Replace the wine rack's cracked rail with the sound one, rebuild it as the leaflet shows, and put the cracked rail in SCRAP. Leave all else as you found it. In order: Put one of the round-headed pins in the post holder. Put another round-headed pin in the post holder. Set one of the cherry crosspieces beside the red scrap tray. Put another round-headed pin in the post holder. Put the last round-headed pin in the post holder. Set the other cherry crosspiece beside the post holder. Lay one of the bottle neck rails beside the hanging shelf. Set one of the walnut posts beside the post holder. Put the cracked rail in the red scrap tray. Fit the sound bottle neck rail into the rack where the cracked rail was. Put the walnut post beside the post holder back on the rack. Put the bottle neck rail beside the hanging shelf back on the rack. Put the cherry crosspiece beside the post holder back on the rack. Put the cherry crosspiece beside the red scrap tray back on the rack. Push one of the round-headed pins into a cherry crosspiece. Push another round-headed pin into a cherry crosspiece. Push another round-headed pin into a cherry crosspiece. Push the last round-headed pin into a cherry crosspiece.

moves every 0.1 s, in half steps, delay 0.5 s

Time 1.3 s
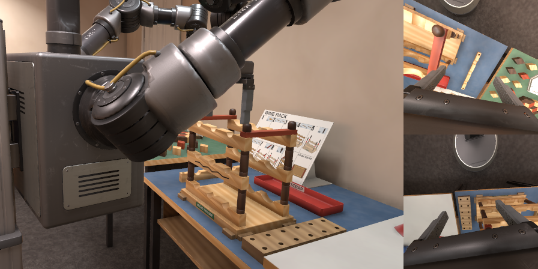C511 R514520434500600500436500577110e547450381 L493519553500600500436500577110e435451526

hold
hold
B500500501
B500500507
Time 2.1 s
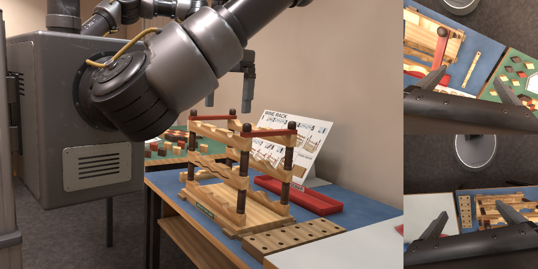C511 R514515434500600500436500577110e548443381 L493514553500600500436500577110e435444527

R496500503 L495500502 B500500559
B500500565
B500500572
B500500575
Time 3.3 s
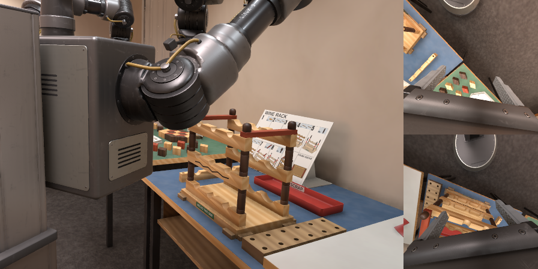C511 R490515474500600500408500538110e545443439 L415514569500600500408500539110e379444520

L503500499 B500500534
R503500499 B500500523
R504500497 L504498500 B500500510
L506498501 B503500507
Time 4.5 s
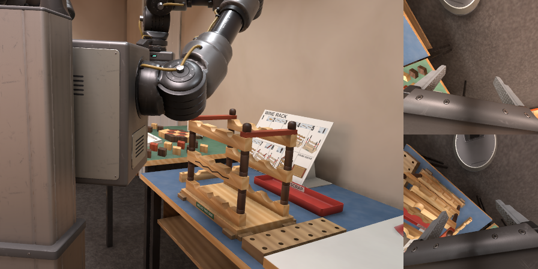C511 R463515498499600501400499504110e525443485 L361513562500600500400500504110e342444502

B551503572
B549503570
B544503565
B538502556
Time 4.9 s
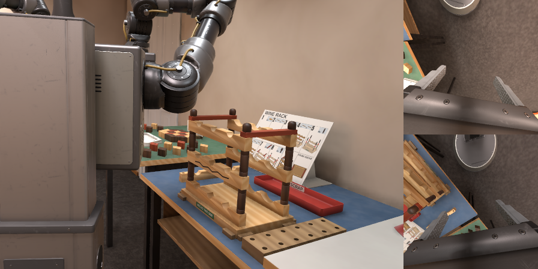C511 R444515524500600500401500485110e510443520 L331514567500600500401500485110e326444504

B532502545
L504496497 B524501533
L504496500 B515501520
L506496501
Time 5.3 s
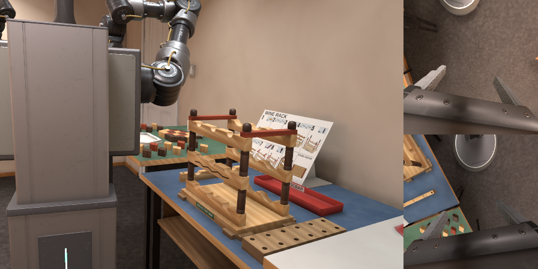C511 R417515548500600500407500464110e482443559 L297515565500600500407500464110e306444502

R508498497 L507496499 B501501498
R507498494 B501501491
B502501485
B503501479
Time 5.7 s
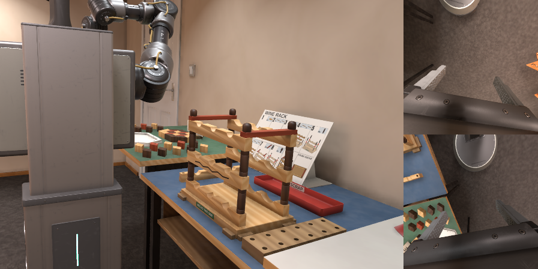C511 R399515559500600500412500452110e459443580 L279515561500600500412500452110e294444498

L500504504 B505500473
R502500501 B506500467
B506500461
B507500456
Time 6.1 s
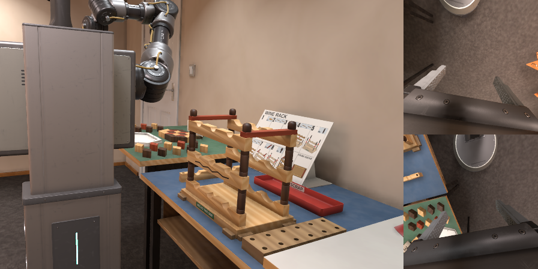C511 R401515559500600500411500453110e458443582 L280514563500600500412500453110e293444500

L502498501 B509500451
B510500446
R501500503 B510500442
B511500436
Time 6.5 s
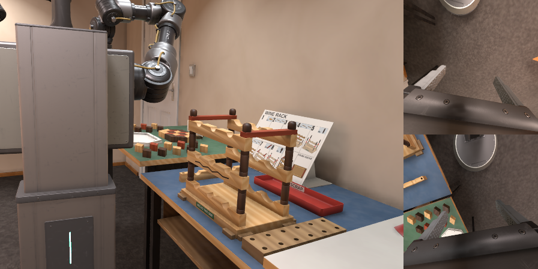C511 R408515562500600500408500461110e467443580 L288514577500600500408500461110e295444511

B512500432
R503500499 B512500429
L502500501 B512500425
R501500498 B513499421
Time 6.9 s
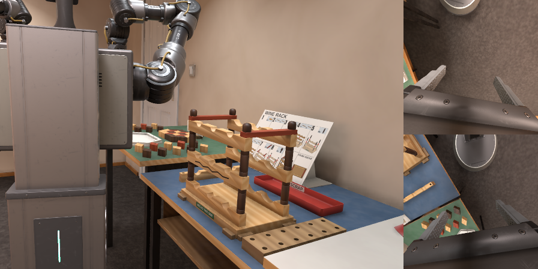C511 R421515565500600500403500476110e481443574 L305514597500600500403500476110e302444531

B514499418
B515499416
B515499416
B515499414
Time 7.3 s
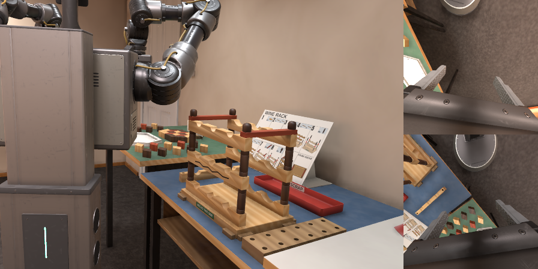C511 R440515565500600500400500496110e500443562 L333514620500600500400500496110e316444555

B515499412
B515499410
B515499412
B515499412
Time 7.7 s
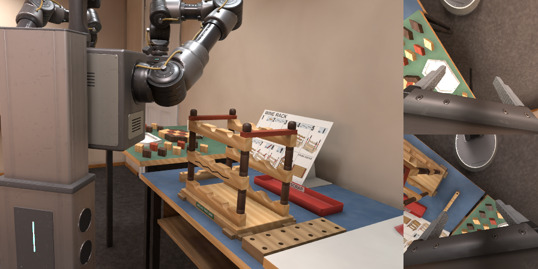C511 R461515561500600500402500520110e519443543 L371514640500600500402500520110e338444580

B515499412
B515499414
B515499416
B514499419
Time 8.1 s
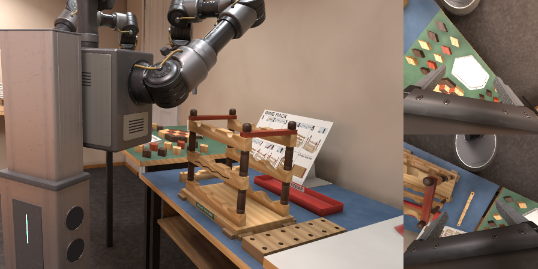C511 R482515550500600500410500544110e533443519 L415514650500600500410500544110e368444601

B514499420
B513499424
B512499428
B512499432
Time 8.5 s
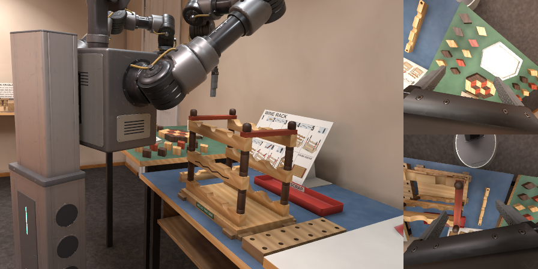C511 R500515535500600500424500566110e541443492 L460514649500600500424500566110e403444613

B512499435
B511499439
B509499446
B508499452
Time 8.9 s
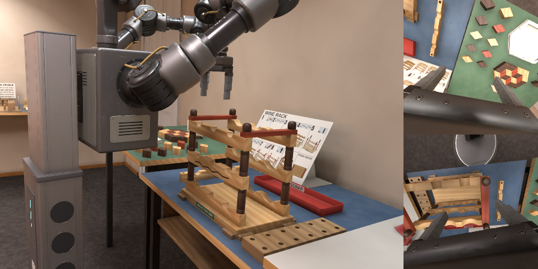C511 R512515518500600500442500581110e542443466 L499514638500600500442500581110e436444616

R497498501 L496498500 B508499456
B507500461
L499500502 B506500468
L499500502 B505500473
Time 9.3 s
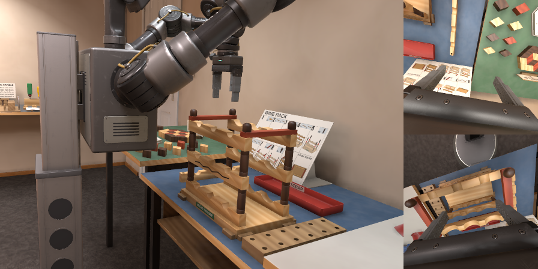C511 R519515502500600500458500591110e538443444 L529514622500600500458500591110e463444613

B504500479
R497500501 L497500501 B503500485
L496500503 B502500491
hold
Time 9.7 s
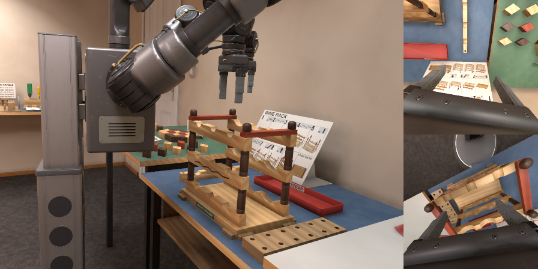C511 R521515491500600500470500595110e533443430 L547514608500600500470500595110e481444607

hold
R499500502
hold
hold
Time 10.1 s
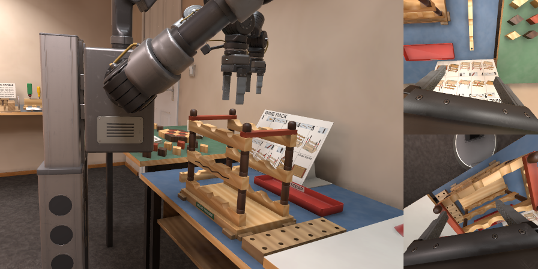C511 R522515486500600500476500597110e530443424 L555514601500600500476500597110e490444604

hold
R501500516500522500460e488484512 L485500493500520500460
R503500532500544500460e477468527 L468502487500544500460e467478518
R505498546500564500460e464456539 L451502482500564500460e453472525
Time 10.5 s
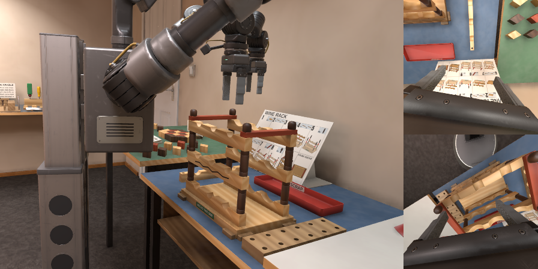C511 R522515486500600500476500597110e529443423 L555514601500600500476500597110e491444604

R505496555500578500500e473466549 L442504477500576500500e450474527
R506496558501582498460e493486554 L441504475500582500460e451476526
R509500557501582498462e504500557 L442504473499584502464e454480527
R511502558502582501500e507504556 L442504473499582502500e459488527
R509500557502582501500e491494553 L442504473499582502500e461492526
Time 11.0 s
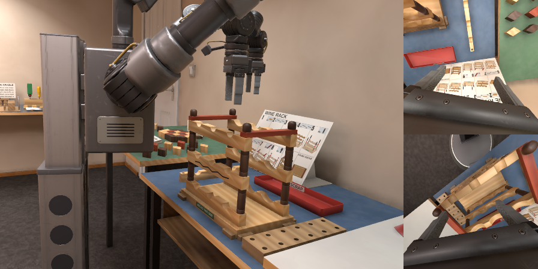C511 R523515489500600500491500600110e527440426 L552515600500600500491500600109e488442606

R508498559501584498500e487492556 L439504474500584500500e466500530
R506498558501582498500e495502557 L438502476500582500500
R506500558500582500500e502510558 L441504475499582502500
R509500557500584500500e491504558 L442504473499582502500
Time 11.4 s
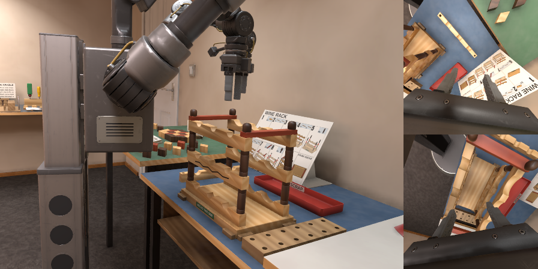C511 R524515501500600499549500587070e524436438 L539516595500600501549499587052e478437611

R509500557501584498500e485500557 L442504473499582502500e476508528
R508498559501582498500e487506556 L441504475499582502500
R507498561500582500500e483504556 L441506475499582502500
R509500557500582500500e483506556 L441504475500582500500
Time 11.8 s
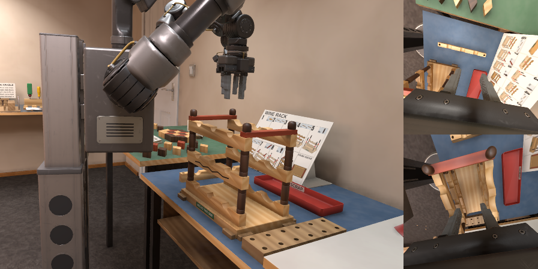C511 R526515513500600500590500543044e523435450 L526516590501600501590499543044e470436617

R509500557501584498500e483508556 L440504472500584500500
R506504554501580498500e481510555 L442506473499580502500
R506516549501570498500e490518550 L449518476499570502500
R507526543501558498500 L457530482499558502500
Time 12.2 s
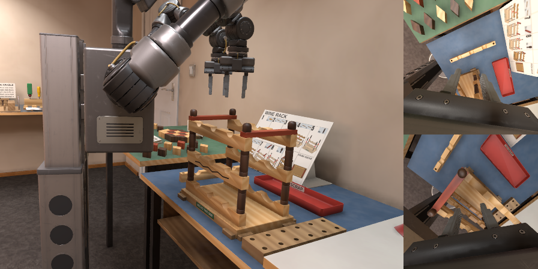C511 R528515526500600500598500482044e521436463 L514518584500600500598500482044e464436622

R506526525500536500500 L476530489499534502500
R503520508 L493520497500512500500
R501510498 L501510498
R499504497 L499504497
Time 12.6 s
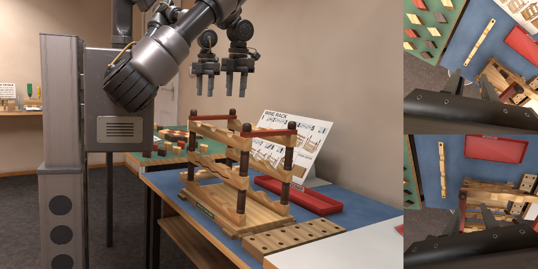C511 R529515538500600500570500429044e517438475 L501519578500600500570500429044e458435624

hold
hold
L502500501
hold
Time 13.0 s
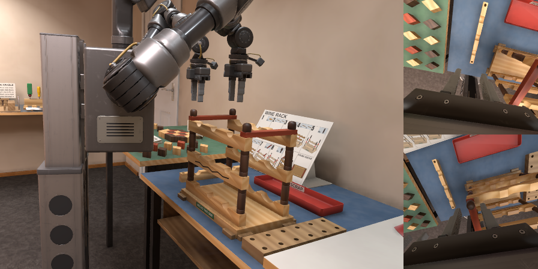C511 R531520544500600499548499412044e518443482 L495524576500600500548500412044e458436625

hold
hold
hold
R499500497
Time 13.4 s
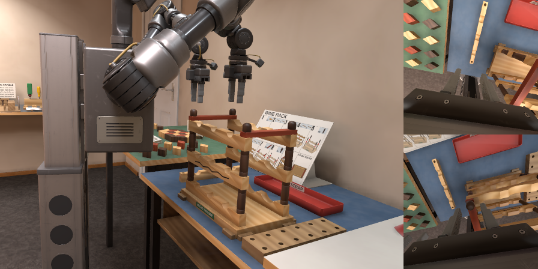C511 R530521544500600500548500412044e518443482 L495525576500600500548500412044e459437626

hold
hold
hold
hold
R492516498500498500500
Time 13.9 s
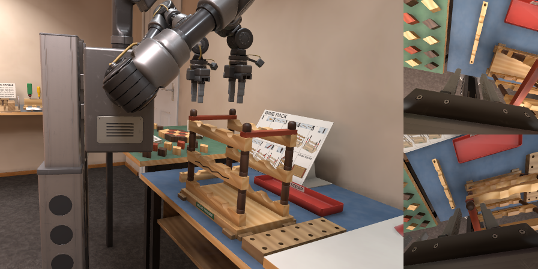C511 R530521544500600500548500412044e518443482 L495525576500600500548500412044e459437626

R486534496
R490548498
R496548498
R500530500
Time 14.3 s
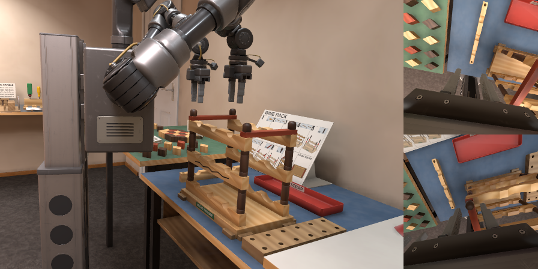C511 R530521544500600500548500412044e519443481 L496525576500600500548500412044e459437626

R500512500
hold
R498498499502498501460
R501498498502498501460
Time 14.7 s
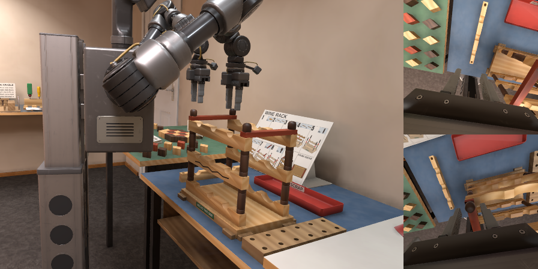C511 R528528543500600499549500413044e522446481 L495525576500600500548500412044e459437626

R501500498500500500460
R500500500500500500464
hold
hold
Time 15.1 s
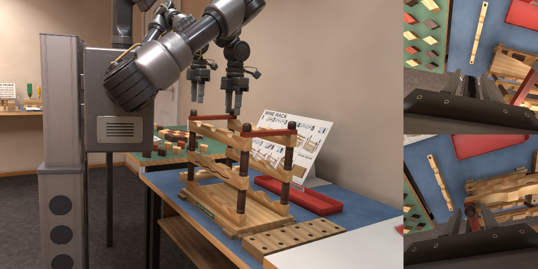C511 R528531543500600500549500413044e524448481 L495525576500600500548500412044e459437626

hold
hold
R501498498
R501488498
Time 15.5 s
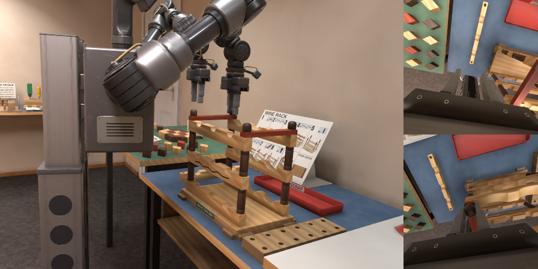C511 R528531543500600500550500413023e524448481 L496525576500600500548500412044e459437626

R500474500
R500460500
R500452496
R512452475
R526460448
R543474416
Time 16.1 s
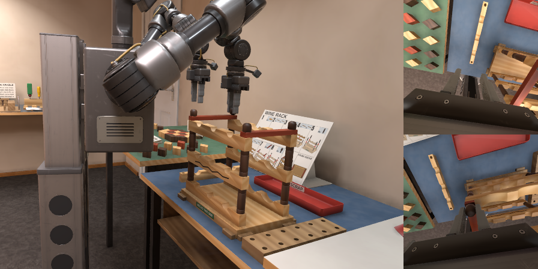C511 R529529543499600500550501413023e524448481 L496525576500600500548500412044e459437626

R553488395e522480405
R558496386e511474399
R556496385498500499500e506478401
R554494388e509490405
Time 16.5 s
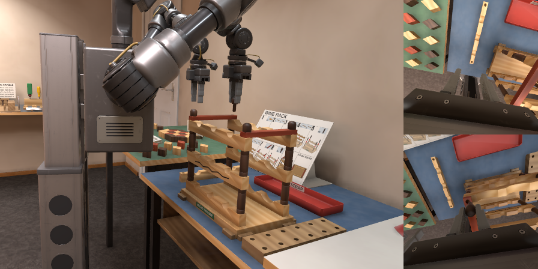C511 R530520540500600500550500413023e520443478 L495525576500600500548500412044e459437626

R556496389e507498409
R557496387e503500413
R557496387e499500418
R551496396e496502428
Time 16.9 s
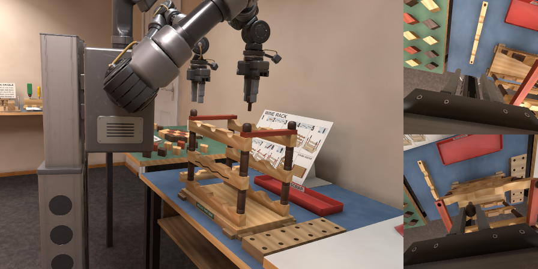C511 R541517518499600501550501413023e524438459 L496525576500600500548500412044e459437626

R546498407e495504440
R540498424e495504454
R533504438e497506463
R525528450
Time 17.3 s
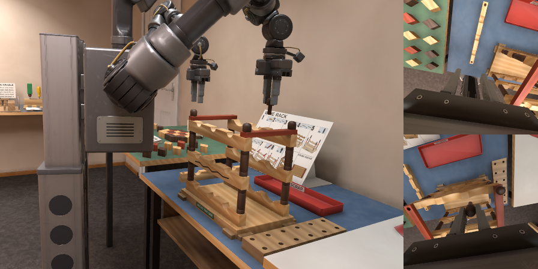C511 R553516494500600500550500413023e525437439 L496525576500600500548500412044e459437626

R523556456
R525584452
R526602448
R526610448
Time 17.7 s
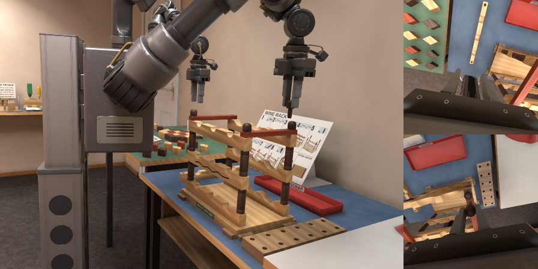C511 R563516475500600500550500413023e525438425 L496525576500600500548500412044e459437626

R525612452e539576459
R519614458e540588461
R519618465e538594465
R517622468e533596471
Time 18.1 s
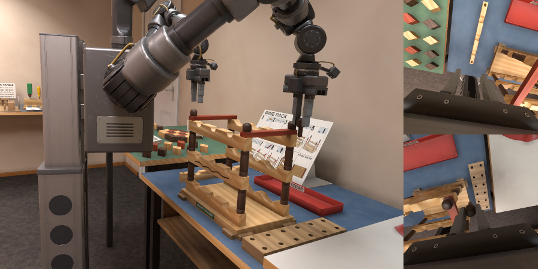C511 R568530464500600500550500413023e529444417 L495525576500600500548500412044e459437626

R515618472e527594475
R512616475
R509604480
R505570489e511558492
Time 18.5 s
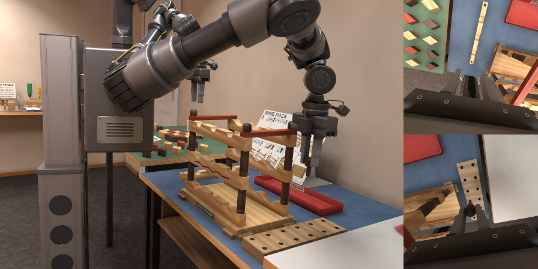C511 R573554455500600500550500413023e537461409 L495525576500600500548500412044e459437626

R501532498e504538491
R500510500
R499504502
hold
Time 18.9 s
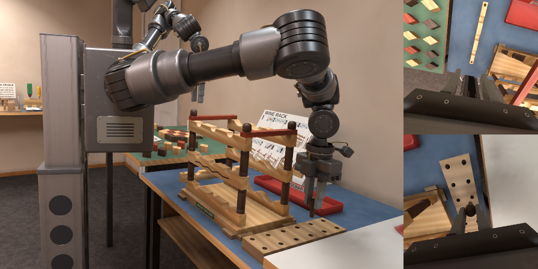C511 R576580448499600500550500413023e543481405 L496525576500600500548500412044e459437626

R500500500
hold
hold
R499508502
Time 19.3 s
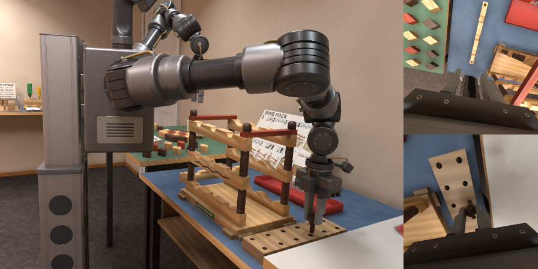C511 R576587448500600500550500413023e545489403 L496525576500600500548500412044e459437626

R499516502499500502500
R499520502
R500518500
R500510500
R500504500
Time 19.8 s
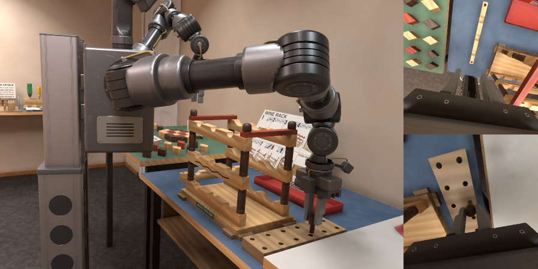C511 R576587448500600500550500413023e545489403 L496525576500600500548500412044e459437626

hold
hold
R500508500
R500516500
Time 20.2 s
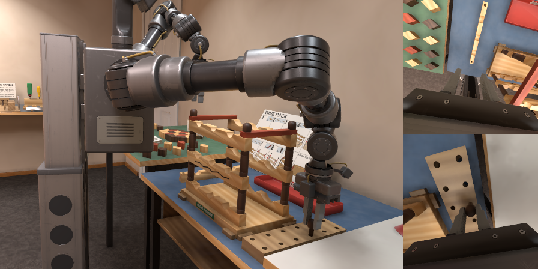C511 R576591448499600499550500413023e546492405 L496525576500600500548500412044e459437625

R500520500
R500520500
R500514500
R500506500500500500521
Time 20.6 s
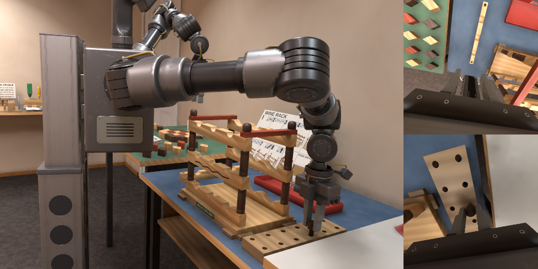C511 R576591448499600499550500413023e546492405 L496525576500600500548500412044e459437625

hold
hold
hold
hold
